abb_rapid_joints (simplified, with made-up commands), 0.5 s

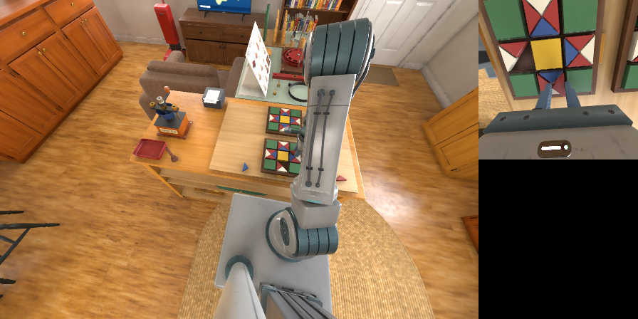R joints -15 38 -25 125 39 26 47, 460 -45 65, -1 1 -100, 100 1 -1, 26. Torso joints 535. Base. Camera -12 163 756, 47 9 -88, 19 -98 0
MoveAbsJ [-14.9,37.7,-25.4,125.0,38.8,25.6,47.4], v10, fine, tool0;
g_MoveTo 25.6;
Set_torso [535.0];
Set_base [0.0,0.0,0.0];

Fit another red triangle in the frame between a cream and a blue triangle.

MoveAbsJ [-12.2,39.2,-22.3,125.4,41.2,22.5,44.8], v40, fine, tool0;
g_MoveTo 19.7;
